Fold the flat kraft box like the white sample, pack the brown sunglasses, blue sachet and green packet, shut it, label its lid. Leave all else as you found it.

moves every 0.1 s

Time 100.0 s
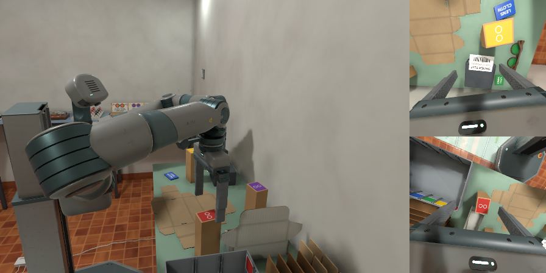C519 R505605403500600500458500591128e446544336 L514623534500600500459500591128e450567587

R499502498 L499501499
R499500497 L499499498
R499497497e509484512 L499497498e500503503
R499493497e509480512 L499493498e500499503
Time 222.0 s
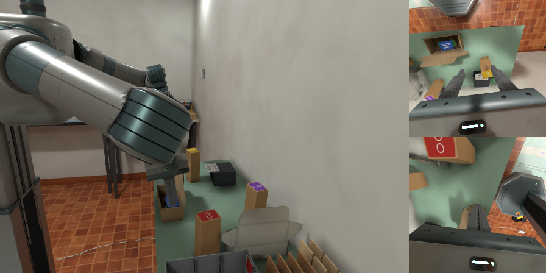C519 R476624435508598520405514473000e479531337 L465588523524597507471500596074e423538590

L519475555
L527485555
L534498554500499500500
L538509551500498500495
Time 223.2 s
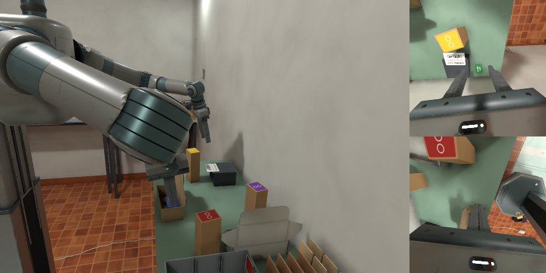C519 R476624435508598520405514473000e479531337 L506612561522597507468500595060e416539595

L540555512e521523477
L539556511501500499497e524523474
L540555511501500499500e526524469
L538553510e528524465
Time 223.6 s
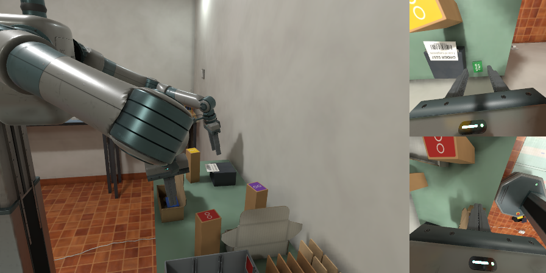C519 R476624435508598520405514473000e479531337 L520630566522597508468500595057e424546585

L532546508e526521466
L524535506
L514521502
L505510499
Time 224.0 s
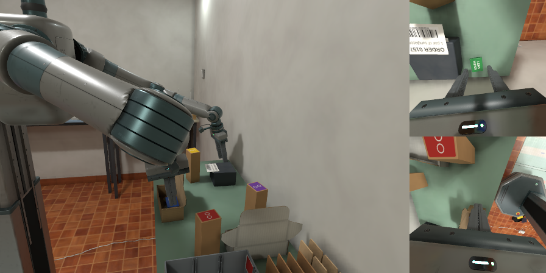C519 R476624435508598520405514473000e479531337 L528641569522597508467500595057e432551576

hold
hold
hold
hold
hold
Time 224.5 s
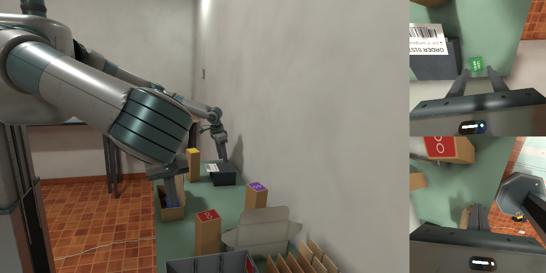C519 R476624435508598520405514473000e479531337 L528642569523597508467499595057e432552575

L499500497
L499499496
hold
hold
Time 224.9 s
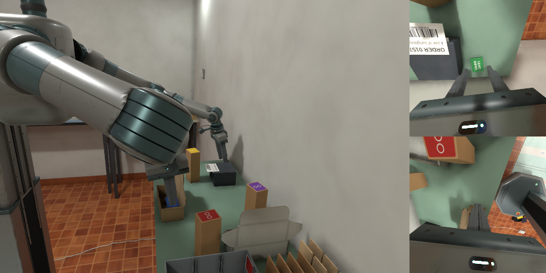C519 R476624435508598520405514473000e479531337 L529642568523597508467499595057e432552575

hold
L503513499
L506525499500501500500
L507532499
L506528500500501500500
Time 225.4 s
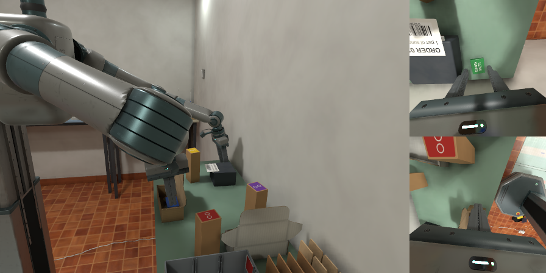C519 R476624435508598520405514473000e479531337 L531649568523597508468500595057e435555570

L504521500
L501514499
L499508499
hold
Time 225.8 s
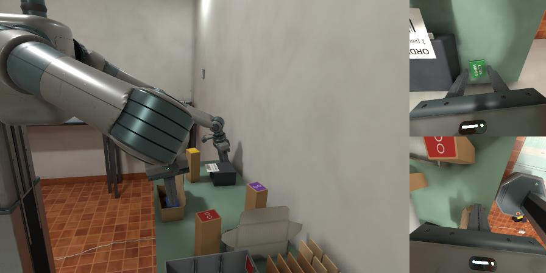C519 R476624435508598520405514473000e479531337 L532655569523597508469500595057e437557566

hold
hold
L498498498500500500497
hold
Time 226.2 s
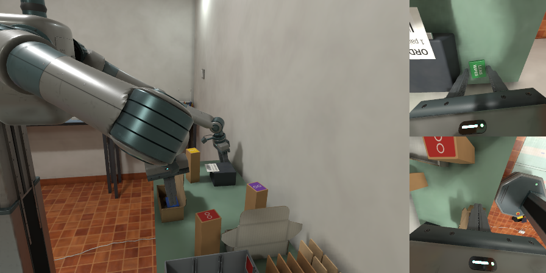C519 R476624435508598520405514473000e479531337 L532655569523597508469500595054e437558565

L498498498500500500497
hold
L497499497500500500497
hold
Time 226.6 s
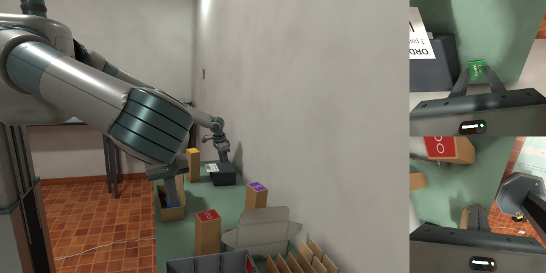C519 R476624435508598520405514473000e479531337 L532655569523597508469500595048e437558566

L497499498500500500497
hold
L498499498500500500497
hold
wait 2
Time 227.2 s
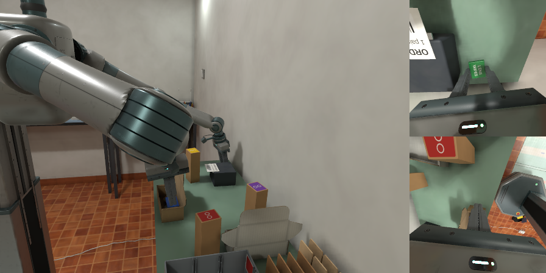C519 R476624435508598520405514473000e479531337 L532655569523597507468500595045e437558566

hold
L498499498
L498499499
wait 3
L495482498
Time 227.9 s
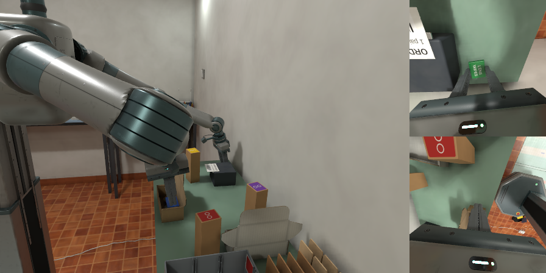C519 R476624435508598520405514473000e479531337 L532655569523597507468500595045e437558566

L492464497
L488447499e486478531
L483442500e483474534
L479438502
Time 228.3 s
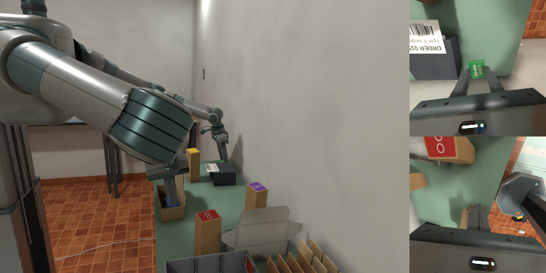C519 R476624435508598520405514473000e479531337 L529641569523597508468500595045e432551576

L477437502
L476436501500501501500
L474438498
L471440491
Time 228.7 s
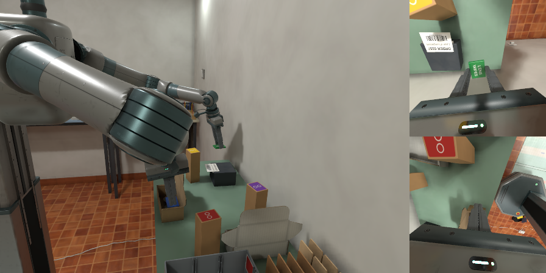C519 R476624435508598520405514473000e479531337 L521619571524597508469500595045e425542587

L466446482e477477524
L462456470
L459468459
L459481450500501501500
